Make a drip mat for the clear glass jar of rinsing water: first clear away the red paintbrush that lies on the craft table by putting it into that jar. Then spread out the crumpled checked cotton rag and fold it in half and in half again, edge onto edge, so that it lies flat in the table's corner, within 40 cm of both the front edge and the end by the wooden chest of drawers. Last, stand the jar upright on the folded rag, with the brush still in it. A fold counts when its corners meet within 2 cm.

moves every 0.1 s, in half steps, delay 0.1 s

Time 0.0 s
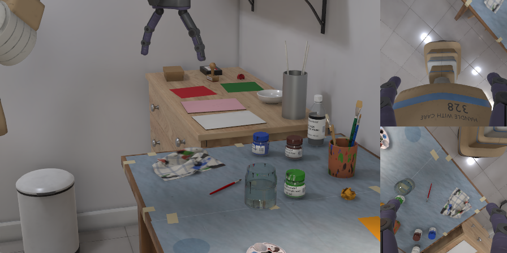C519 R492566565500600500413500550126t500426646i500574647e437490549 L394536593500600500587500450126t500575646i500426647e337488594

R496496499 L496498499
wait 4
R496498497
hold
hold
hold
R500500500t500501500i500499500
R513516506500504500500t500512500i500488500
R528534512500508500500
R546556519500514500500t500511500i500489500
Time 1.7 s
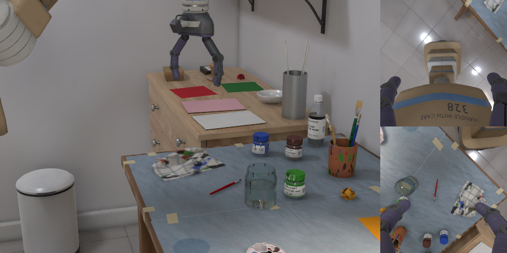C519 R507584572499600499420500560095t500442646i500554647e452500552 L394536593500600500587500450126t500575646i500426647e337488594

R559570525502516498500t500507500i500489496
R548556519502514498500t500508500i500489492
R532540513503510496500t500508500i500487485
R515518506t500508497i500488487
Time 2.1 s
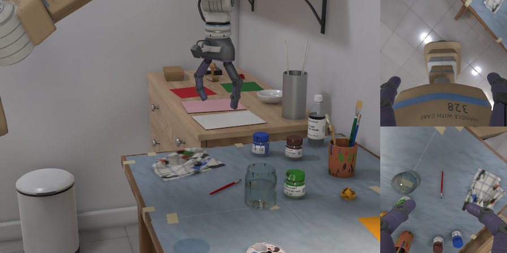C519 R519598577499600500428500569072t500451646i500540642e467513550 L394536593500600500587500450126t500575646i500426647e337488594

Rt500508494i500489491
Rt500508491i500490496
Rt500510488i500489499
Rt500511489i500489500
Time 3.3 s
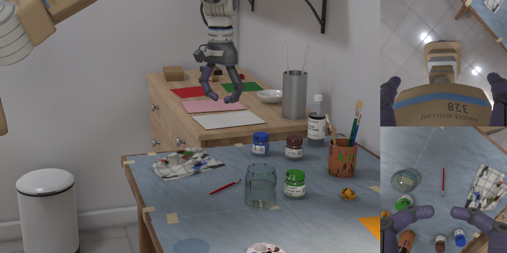C519 R520599577500600500428500569021t500480630i500517631e468515550 L394536593500600500587500450126t500575646i500426647e337488594

R494502499t500501499i500495498 L496504497
R494512499i500499500e507518497 L496514499e505520505
R496526499t500503499i500495498e505530497 L496526499e505536509
R496538497t500502501i500502501e505540497 L494540499e507548509
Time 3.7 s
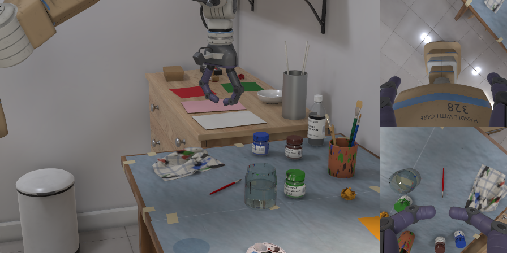C519 R520601577500600500428500569017t500481629i500515630e468516550 L394538593500600500587500450126t500575646i500426647e338489594

R496546497498500500500e506546499 L494550499e509550507
R496550499e506548501 L496554499e509550505
R496544499e504546501 L496544499e507548505
R496542499e504546503 L496544497e507548507
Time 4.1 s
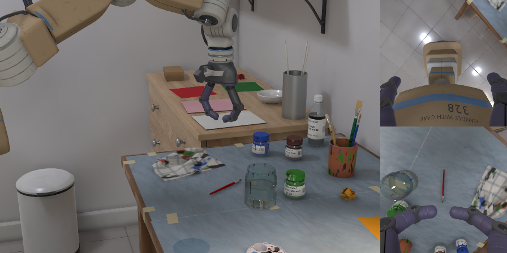C519 R520612577500600499428500569016t500483630i500516631e468525550 L394549594500600500587500450126t500575646i500426647e339499595

R496536497e504544501 L494540497e505548509
R496540497e504546501 L496544499e507550509
R496540497e504546501 L496542499e506550511
R496538499e504544501 L496540499e505548509
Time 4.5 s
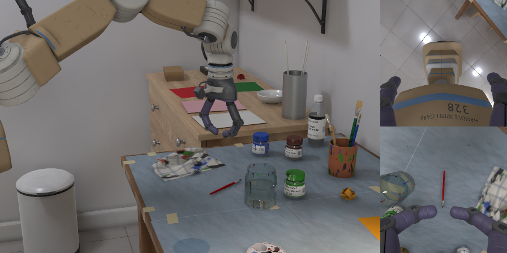C519 R520621577500600499428501570017t500483630i500516631e468533551 L394558594500600500587500450126t500575646i500426647e339508596

R496538499e504544501 L494540499e505548509
R494542499e506548503 L494546499e507550509
R496540499e504546503 L496544499e506550511
R496538499e504544501 L496540497e506550511
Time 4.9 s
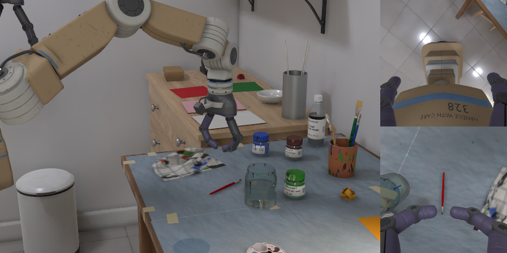C519 R519631577500600499428500569017t500483630i500516631e468541551 L394567594500600500587500450126t500575646i500426647e340518597

R496532497e504540501 L496534497e504548515
R496518497e502530498 L494522497e502540514
L494508497e502524512
R496498499
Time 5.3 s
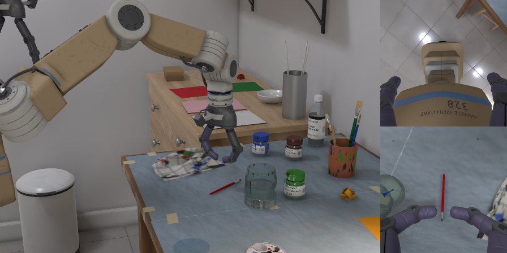C519 R519637577500600500428500569017t500483630i500516631e467548552 L394573593500600500587500450126t500575646i500426647e340527599

hold
hold
hold
R498518498
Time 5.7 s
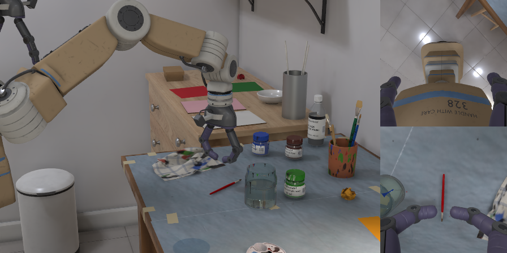C519 R519637577500600499428501569017t500483630i500516631e467549552 L394573593500600500587500450126t500575646i500426647e340527599

R498540498502500500500e512538514
R498556498e515550519
R498554500e513552518
R498542498e512544512
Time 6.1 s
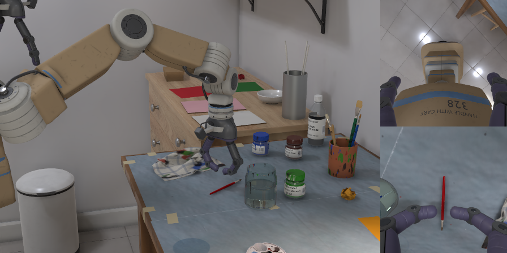C519 R520646577500600500428500569017t500483630i500516631e468554554 L394573593500600500587500450126t500575646i500426647e340527599

R498530498e509536509
R498522498
R496520499
R496512499
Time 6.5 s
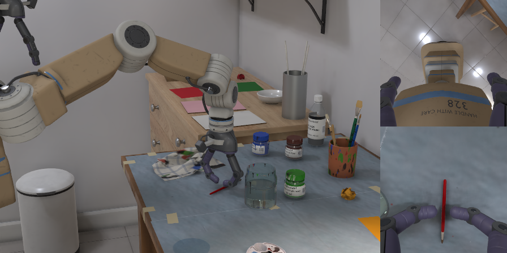C519 R520653577500600500428500569017t500483630i500516631e469561557 L394573593500600500587500450126t500575646i500426647e340527599

hold
hold
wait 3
R496502497
R496506497e506522503
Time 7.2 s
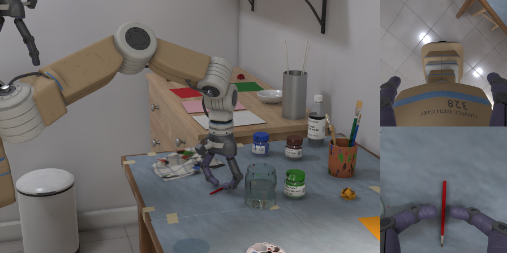C519 R520654577500600500428500569017t500483630i500516631e470562557 L394573593500600500587500450126t500575646i500426647e340527599

R496508497
R496508499
R496508499
R496496497
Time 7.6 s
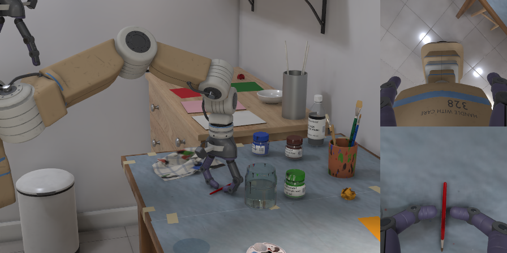C519 R520656577500600500428500569016t500483630i500516631e470565558 L394573593500600500587500450126t500575646i500426647e340527599

hold
hold
hold
R496496499
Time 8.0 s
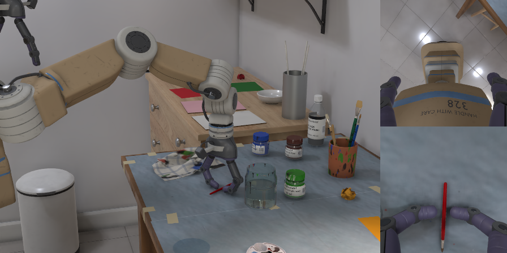C519 R520656577500600500428500569017t500483630i500516631e470564558 L394573593500600500587500450126t500575646i500426647e340527599

Rt500499500
Rt500503500i500496500
Rt500505500i500495500
Ri500495500
Rt500504500i500495500
Rt500503500i500495500
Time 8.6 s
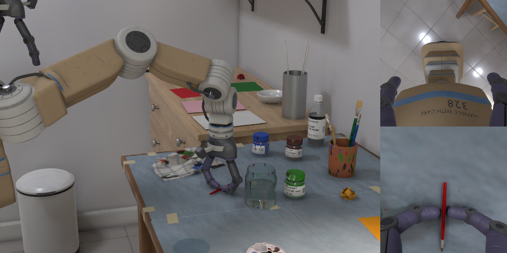C519 R520656577500600500428500569009t500487630i500512631e470564558 L394573593500600500587500450126t500575646i500426647e340527599

Rt500503500i500495500
Rt500504500i500495500
Rt500504500i500495500
R498498500t500500499i500498499
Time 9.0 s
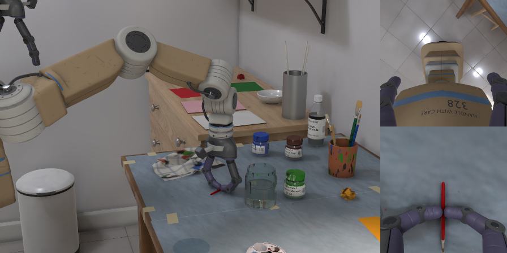C519 R520656577500600500428500569001t500491630i500508631e470564558 L394573593500600500587500450126t500575646i500426647e340527599

R498500500t500501497i500495496
Rt500502497
R496498497t500504498i500494497
Ri500495498
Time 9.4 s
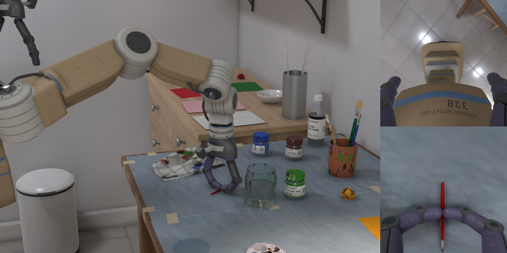C519 R520656577500600500428500569000t500490629i500507630e470565558 L394573593500600500587500450126t500575646i500426647e340527599

hold
R496498499t500503499
R496500499
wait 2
R496490497
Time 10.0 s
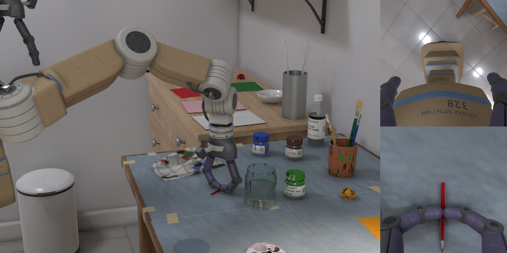C519 R520656577500600500428500569000t500491630i500507631e470565558 L394573593500600500587500450126t500575646i500426647e340527599

R496480497
R498472500498498500500
R498466500494494499500
R498448498486484498500
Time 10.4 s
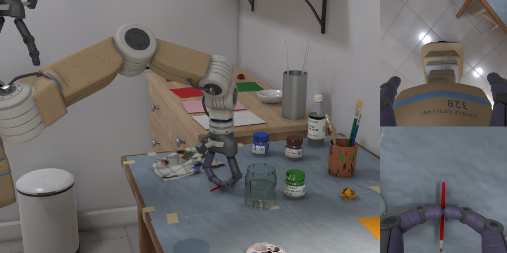C519 R520653577500600499427501569000t500491630i500507631e470563557 L394573593500600500587500450126t500575646i500426647e340527599

R501426496476474496500
R505408495468464495500
R507400491464458495500
R510406485460456494500
